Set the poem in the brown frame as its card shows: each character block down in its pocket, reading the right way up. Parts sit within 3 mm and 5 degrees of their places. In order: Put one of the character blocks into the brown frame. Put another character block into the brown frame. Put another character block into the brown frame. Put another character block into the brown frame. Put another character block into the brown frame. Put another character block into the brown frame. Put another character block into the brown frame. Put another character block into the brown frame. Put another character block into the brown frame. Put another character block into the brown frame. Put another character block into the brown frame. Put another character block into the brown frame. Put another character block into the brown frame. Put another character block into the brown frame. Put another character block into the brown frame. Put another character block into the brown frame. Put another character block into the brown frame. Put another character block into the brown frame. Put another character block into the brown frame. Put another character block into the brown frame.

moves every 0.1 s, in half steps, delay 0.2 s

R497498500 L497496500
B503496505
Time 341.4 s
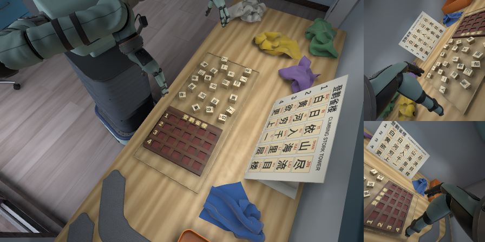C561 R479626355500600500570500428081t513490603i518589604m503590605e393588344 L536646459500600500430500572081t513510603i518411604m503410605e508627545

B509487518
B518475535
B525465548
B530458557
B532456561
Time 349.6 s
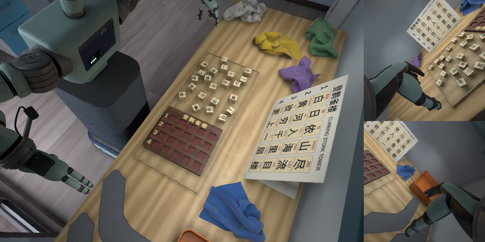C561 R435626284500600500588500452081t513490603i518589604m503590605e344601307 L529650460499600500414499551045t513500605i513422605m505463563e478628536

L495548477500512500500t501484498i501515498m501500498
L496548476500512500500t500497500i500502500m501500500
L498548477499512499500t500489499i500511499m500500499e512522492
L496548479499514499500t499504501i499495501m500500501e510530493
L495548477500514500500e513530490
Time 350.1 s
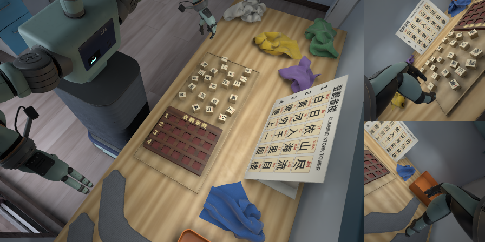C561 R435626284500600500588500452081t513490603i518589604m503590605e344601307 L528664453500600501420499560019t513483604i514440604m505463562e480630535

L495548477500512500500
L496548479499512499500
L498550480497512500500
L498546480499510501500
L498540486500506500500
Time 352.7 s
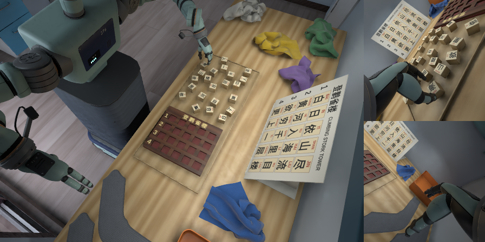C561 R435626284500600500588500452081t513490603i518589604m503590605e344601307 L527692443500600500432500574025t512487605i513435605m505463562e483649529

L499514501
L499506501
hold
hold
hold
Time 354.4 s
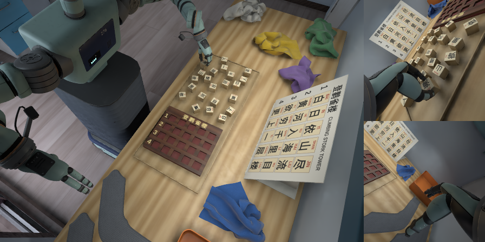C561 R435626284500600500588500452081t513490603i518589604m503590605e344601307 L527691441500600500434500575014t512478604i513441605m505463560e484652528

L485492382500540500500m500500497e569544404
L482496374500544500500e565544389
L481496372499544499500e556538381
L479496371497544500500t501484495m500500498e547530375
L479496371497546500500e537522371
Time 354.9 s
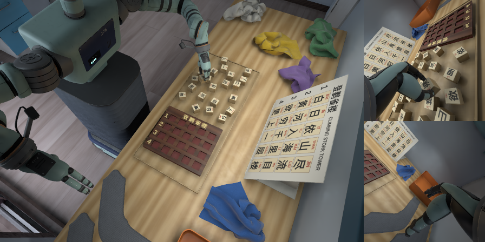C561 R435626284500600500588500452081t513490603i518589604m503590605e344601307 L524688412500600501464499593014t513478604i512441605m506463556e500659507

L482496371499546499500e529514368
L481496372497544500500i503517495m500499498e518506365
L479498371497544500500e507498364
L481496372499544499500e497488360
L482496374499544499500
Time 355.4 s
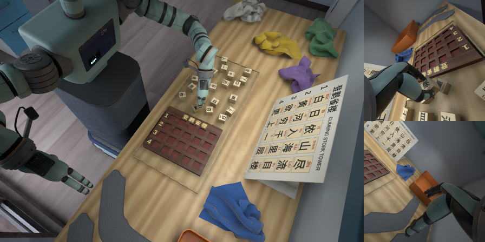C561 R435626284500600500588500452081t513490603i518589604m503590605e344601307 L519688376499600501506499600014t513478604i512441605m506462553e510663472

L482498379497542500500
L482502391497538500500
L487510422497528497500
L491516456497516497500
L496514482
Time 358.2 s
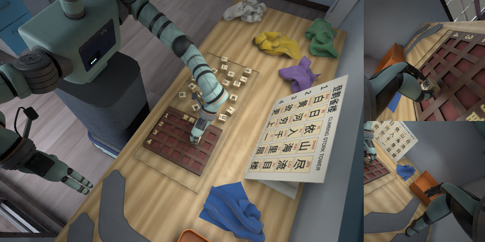C561 R435626284500600500588500452081t513490603i518589604m503590605e344601307 L514692339500600500547500588014t513478604i513441605m506462552e501654426

L503498509
hold
hold
hold
hold
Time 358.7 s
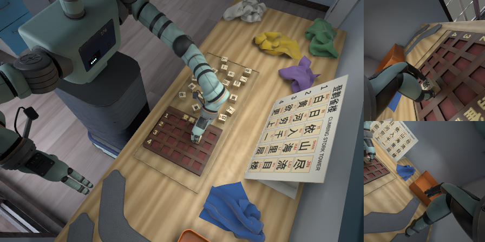C561 R435626284500600500588500452081t513490603i518589604m503590605e344601307 L515692340500600499548501588014t513478604i513441605m506462552e501654427

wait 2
L500500503
L500502503499500501500
L497504503
L497508503
L498510504
L500510503
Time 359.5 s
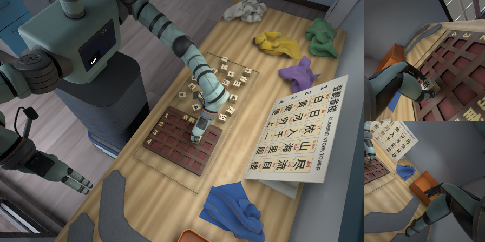C561 R435626284500600500588500452081t513490603i518589604m503590605e344601307 L515694340499600499548502588014t513478604i513441605m506462552e501655427

Lt500484496
L498500504
L498498504
hold
Lt501488497i502513497
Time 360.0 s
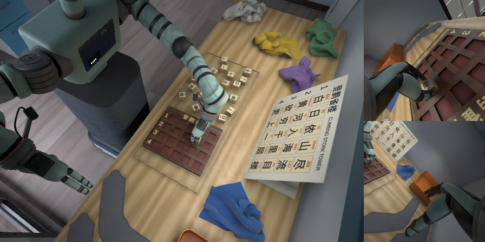C561 R435626284500600500588500452081t513490603i518589604m503590605e344601307 L515696340499600498548502588014t512478604i513442605m506462552e500656427

Lt500496499i500504499
L499496501t500501500i500499500
Lt500501500i500499500
Lt500502500i500498500
L497494503t500502500i500498500
L497492503t500504500i500496500
L500486503i500498500
L498476504t500503500m500500501
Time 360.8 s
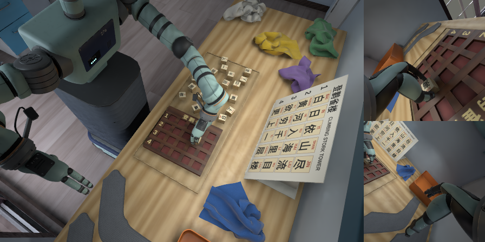C561 R435626284500600500588500452081t513490603i518589604m503590605e344601307 L515695340499600499548502588019t512482604i513439605m506462552e500656427

L500466508m500501504
L504460516499498499500t501501500m500502506
L512470541m500502506
L522486570500498500500i500499500m500500505
L533496596501496501500m500500504
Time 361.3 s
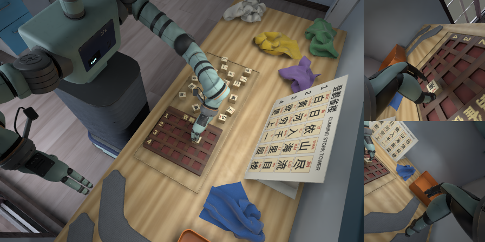C561 R435626284500600500588500452081t513490603i518589604m503590605e344601307 L515688343500600498547502588022t512485604i513437605m506464557e503654429

L538498613501494501500
L539498620501496501500
L541498621501496501500
L542500620501496501500
L541498619501496501500
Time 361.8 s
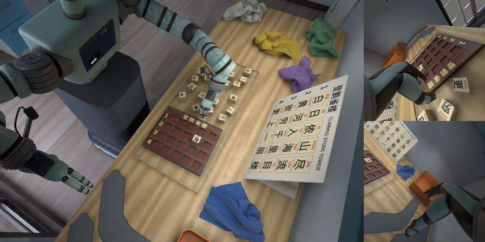C561 R435626284500600500588500452081t513490603i518589604m503590605e344601307 L525688370501600498544501590023t513485604i513436605m506464562e510660454

L541498619501496501500
L541500621501496501500
L541500621501496501500
L542498620501494501500
L541498619e483488569
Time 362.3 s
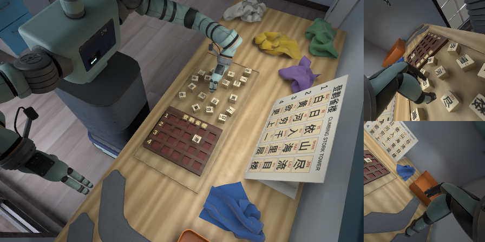C561 R435626284500600500588500452081t513490603i518589604m503590605e344601307 L537688403501600498540501592023t513485604i513436605m506464562e510660481

L539498620501496501500e481488562
L539500620503494500500
L541500619503494500500
L537502609
L531506594501496501500
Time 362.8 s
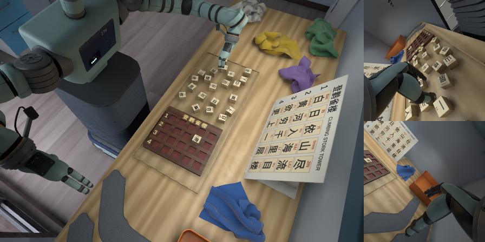C561 R435626284500600500588500452081t513490603i518589604m503590605e344601307 L548688435500600499535501594023t513485604i513436605m506464562e505656501

L521506563
L510504534
hold
L500498503
L499498501
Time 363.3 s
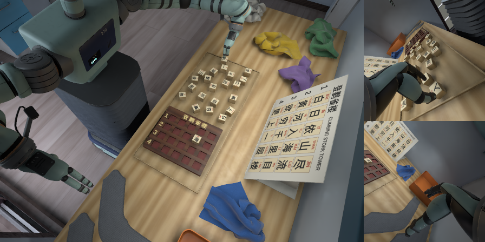C561 R435626284500600500588500452081t513490603i518589604m503590605e344601307 L554690453500600499533501594023t513485604i513436605m506464562e502652509

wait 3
L499498499
hold
hold
L497496500
hold
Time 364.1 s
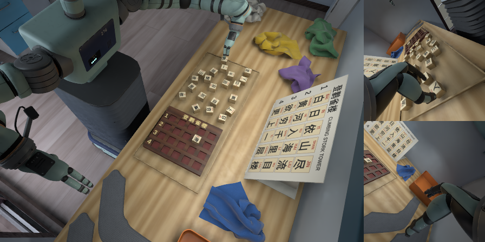C561 R435626284500600500588500452081t513490603i518589604m503590605e344601307 L554690452500600500533500595023t513485604i513436605m506464562e502652509

hold
L497506500
L497516500500502500500
L497524500
L497528500
L497522500
L499514501
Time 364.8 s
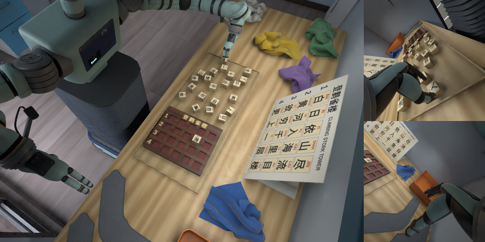C561 R435626284500600500588500452081t513490603i518589604m503590605e344601307 L554693452499600500534501594023t513485604i513436605m506464562e502654508

hold
hold
hold
L497498500t500495500i500505500
hold
L499498501t500495500i500505500
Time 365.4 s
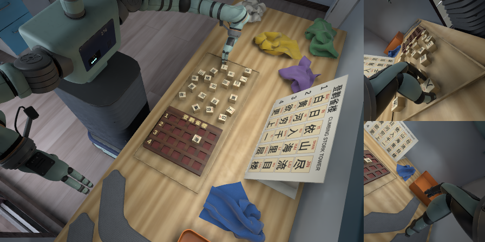C561 R435626284500600500588500452081t513490603i518589604m503590605e344601307 L554697452500600500534500594023t513485604i513436605m506464562e501656507

Lt500496500i500505500
L499496501t500501500i500501500
L499492501t501495499i501506499
L497484500t501488497i502512497m500500498
L497474497t501483495i502516495m500500497
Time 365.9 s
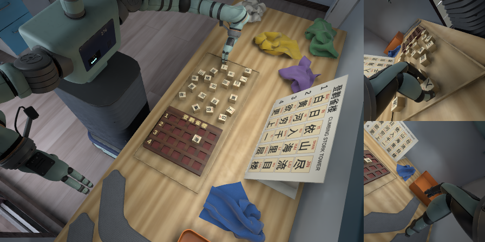C561 R435626284500600500588500452081t513490603i518589604m503590605e344601307 L554698452500600500534500594016t513481605i512441606m506464562e501656507

L492458488500494500500t501484496
L484446471500488500500t501484496i502516496m500500497
L470456443500478500500m500500497
L457474414500468500500
L450488398499460499500m500500497e499520487
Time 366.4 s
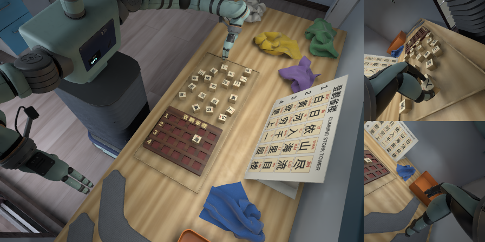C561 R435626284500600500588500452081t513490603i518589604m503590605e344601307 L553689449500600500529500596014t513480604i513442605m506464559e501653509

L448494390497456500500e505526476
L445496387497456500500e512522464
L445496387497458500500m500499498e520522451
L445496387497456500500e524522436
L444498385499456499500e525524419
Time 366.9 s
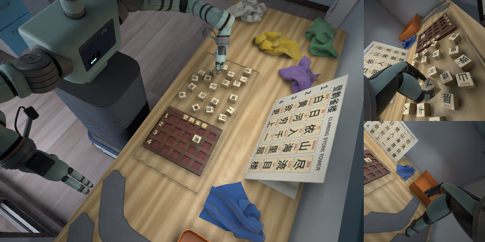C561 R435626284500600500588500452081t513490603i518589604m503590605e344601307 L540686421500600501493499600014t513479604i513442605m506464555e503656505

L445494387499456499500e524524403
L445494387497456500500e520522390
L445496387499456499500e513520377
L445496387499456499500
L445496387499456499500
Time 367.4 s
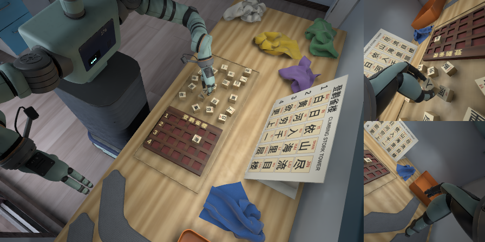C561 R435626284500600500588500452081t513490603i518589604m503590605e344601307 L525686390499600501453499588014t513479604i513442605m506463553e509661482

L445496387499458499500
L446500391499458499500
L449504397500460497500
L458514421500470497500
L472524450499480499500t503484496m500499499
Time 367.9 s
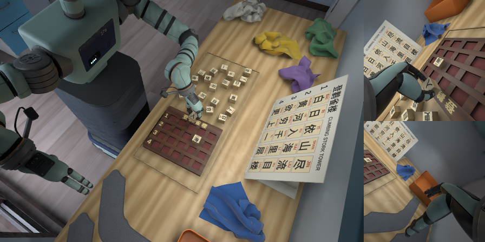C561 R435626284500600500588500452081t513490603i518589604m503590605e344601307 L511686359499600500421499562014t512479604i513442605m506463553e506663444

L486522477499488499500
L495514494
hold
hold
hold
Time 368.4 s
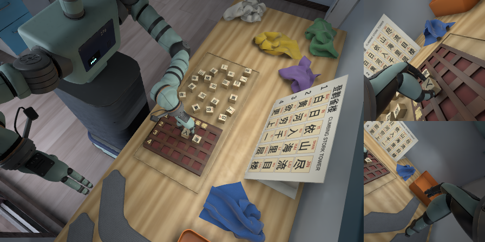C561 R435626284500600500588500452081t513490603i518589604m503590605e344601307 L504692346500600500412500547015t514479604i513442605m506462552e497663429

hold
hold
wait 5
L501498504500502497500
hold
L500502503500502497500
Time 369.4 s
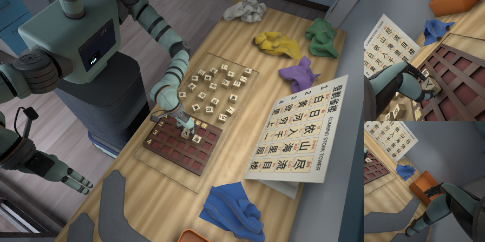C561 R435626284500600500588500452081t513490603i518589604m503590605e344601307 L504692346500600500412500547015t514479604i513442605m506462552e497663429

L499506501
L500508503
L500508503t500484496
L500508503
L500510503
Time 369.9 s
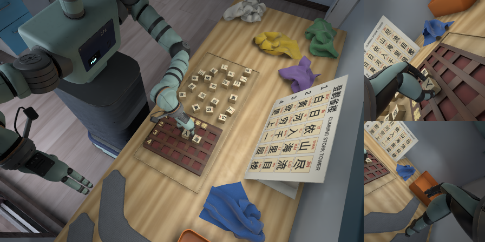C561 R435626284500600500588500452081t513490603i518589604m503590605e344601307 L505694346502600501413502549015t514479604i513442605m506462552e497664430

hold
hold
Lt501488497i501512497
L498496504t500496499i500504499
Lt500501500i500499500
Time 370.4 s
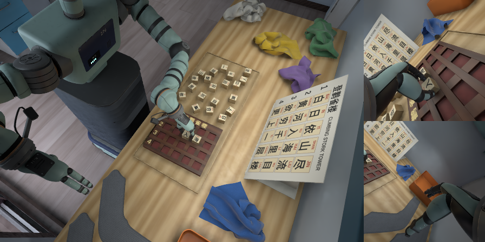C561 R435626284500600500588500452081t513490603i518589604m503590605e344601307 L505696346502600501413502549015t513479604i513442606m506462552e497665430

Li500499500
Lt500502500i501499500
L499494501t500503500i501498500
L499492501t500503500i500498500
L500490503i500498500
L498484504t500501500m500501504
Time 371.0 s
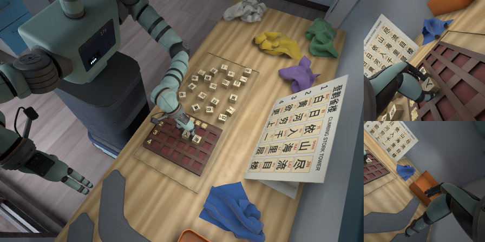C561 R435626284500600500588500452081t513490603i518589604m503590605e344601307 L505696346502600501413502549019t513482604i514440606m506462552e497665430

L500476503m500501505
L507468507i499500500
L521464513500498500500m500500505
L553474530499494501500m500500505
L582488546499490501500
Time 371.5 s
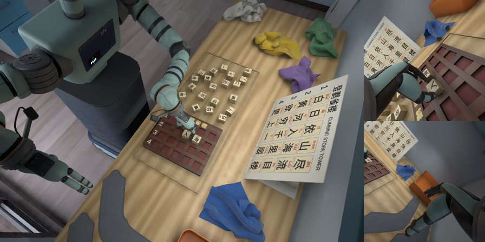C561 R435626284500600500588500452081t513490603i518589604m503590605e344601307 L505691346502600501413502549021t513484604i513438606m506463557e498663430

L605496558500488500500m500500503e537486553
L613498564501488501500e537482556
L607500561500488503500e528484550
L593504552499490501500
L561506536499494499500
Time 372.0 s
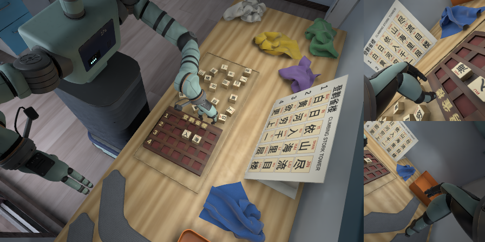C561 R435626284500600500588500452081t513490603i518589604m503590605e344601307 L529688359501600501409500541021t513484604i513438606m506463562e506660442

L531504521499496499500
L512500510
hold
hold
hold
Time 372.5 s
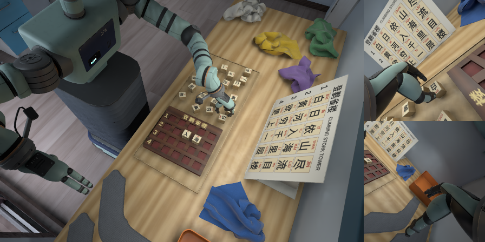C561 R435626284500600500588500452081t513490603i518589604m503590605e344601307 L544690367500600500407500536021t513484604i513438606m506463562e509658448

hold
hold
L499496501
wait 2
L500506503t499501500i500498500
L500516500
L500524500
L500526503t500501500
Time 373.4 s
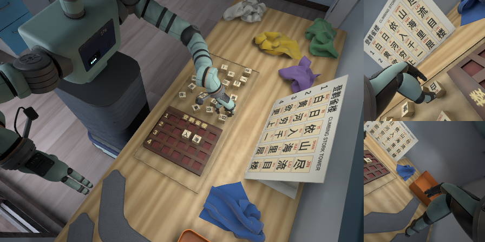C561 R435626284500600500588500452081t513490603i518589604m503590605e344601307 L544691366500600500407500536022t513484604i513437606m506463562e509659448

L499522501500500500500
L499514501
hold
hold
hold
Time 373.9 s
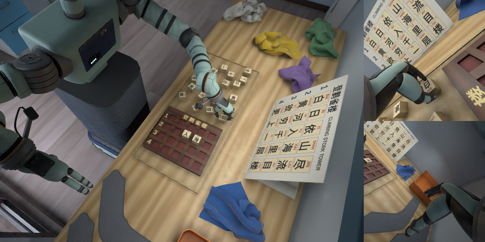C561 R435626284500600500588500452081t513490603i518589604m503590605e344601307 L544697366500600500407500536023t513485604i513436606m506463562e508661448

L500498503t500495500i500506500
hold
Lt500495500i500506500
Lt500496500i500507500
Lt500498500i500505499
L497492503t501492498i502511497m500500498
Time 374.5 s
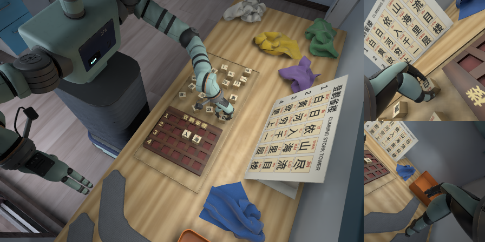C561 R435626284500600500588500452081t513490603i518589604m503590605e344601307 L544698366500600500407500536017t513481604i513441606m506463562e508661448

L497484503t501485496i502515495m500500497
L494476503500504500500t501483495i502515495
L479458504500520500500t501482495i502516495m500500497
L459444503500536500500
L439454503500552500500m500500497
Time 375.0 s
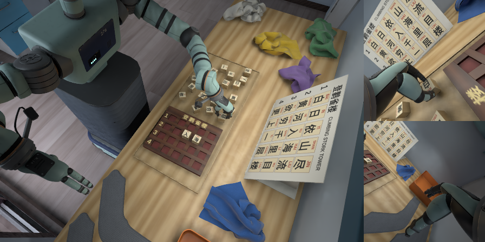C561 R435626284500600500588500452081t513490603i518589604m503590605e344601307 L543694366500600500408500539015t513480604i512443605m506463560e508661448

L424472504500566500500
L418486503501574501500
L416496505500576503500m500500498
R500496503 L416498505500576503500
L415498503500576503500
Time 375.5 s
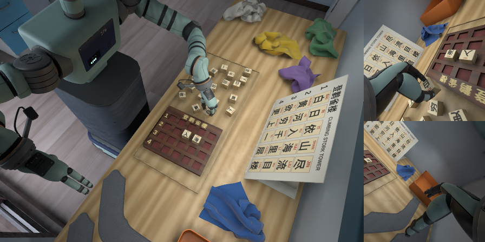C561 R435626284500600500588500452081t513490603i518589604m503590605e344601307 L524686366501600500444500583015t513480604i512443605m506463557e511660457

L415496503500576503500m500500498
L415498503500576503500
L418502503501574501500
L422504502499570501500
L439514503499554501500
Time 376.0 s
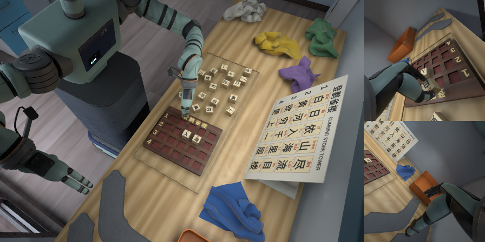C561 R435626284500600500588500452081t513490603i518589604m503590605e344601307 L501686367501600500512500599015t513480604i512443605m506463554e510661460

L459526503500536503500
L477522502501520501500
L491512503
L497506503
hold
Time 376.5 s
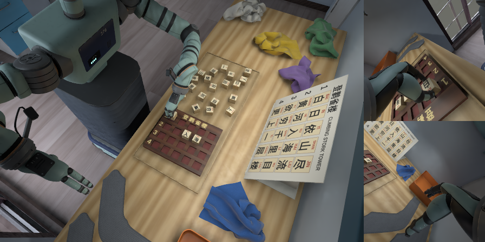C561 R435626284500600500588500452081t513490603i518589604m503590605e344601307 L489691367500600500547500588015t513480604i512443605m506463554e508664457

hold
L500496503
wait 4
L499500501
L499504501
L499508501
L499508501
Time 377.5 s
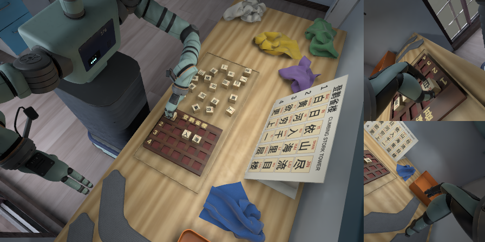C561 R435626284500600500588500452081t513490603i518589604m503590605e344601307 L489692367500600500547500588015t513480604i512443605m506463554e508664457

L500510503
L500510503
L499506501
hold
hold
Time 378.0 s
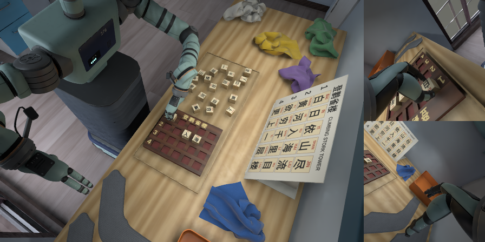C561 R435626284500600500588500452081t513490603i518589604m503590605e344601307 L489696367500600500547500588015t513480604i512443605m506463554e507666457

L500496503t501487497i502512497m500499499
Lt500496499i500504499m500500499
Lt500501500i500499500m500501500
L498496504t500501500i500499500m500501501
L498494504t500502500i500499500
L500492503t500502500i500498500
L500486503t500504500i500496500
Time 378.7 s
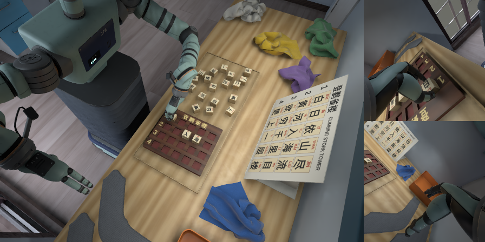C561 R435626284500600500588500452081t513490603i518589604m503590605e344601307 L489696367500600500547500588017t512482604i512441605m506463553e507666457

L500478503
L500468506500498500500t500501500i500497500m500500502
L504462513501494501500m500500505
L512472536501482501500e509492533
L521486560500470500500m499500505
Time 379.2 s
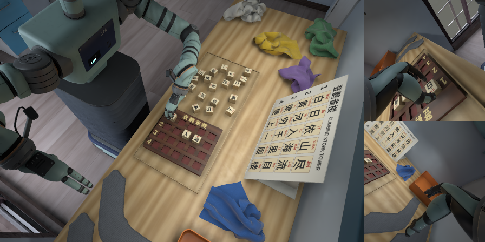C561 R435626284500600500588500452081t513490603i518589604m503590605e344601307 L489691367500600500546500589023t512486604i512437605m506463554e509664457

L527494581499458499500m499500504
L531498594500452500500i501500500
L531504591500454500500m500500502
L528506579500460500500e481500587
L518506554500472500500
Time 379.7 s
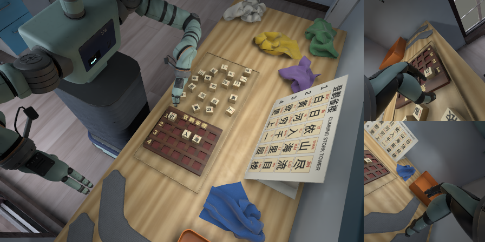C561 R435626284500600500588500452081t513490603i518589604m503590605e344601307 L496688384500600500517500599022t512485604i512436605m505464561e510662477

L511506529500486500500
L505504511501494501500
hold
hold
L497496503
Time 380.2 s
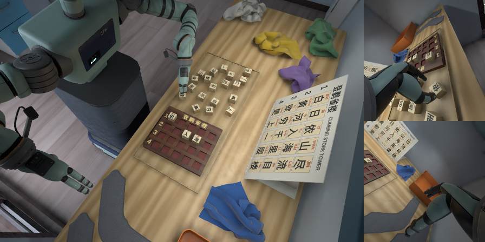C561 R435626284500600500588500452081t513490603i518589604m503590605e344601307 L500690397500600500494500600022t512485604i513437605m505464562e506662492

L497498503
L499506501
L500516500
L500524500
L499528501
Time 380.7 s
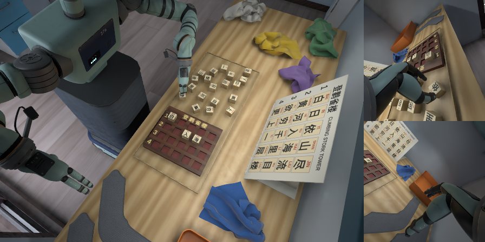C561 R435626284500600500588500452081t513490603i518589604m503590605e344601307 L500691397500600500494500600022t512485604i513437605m505464562e506662492

L499522501
L499514501
hold
hold
hold
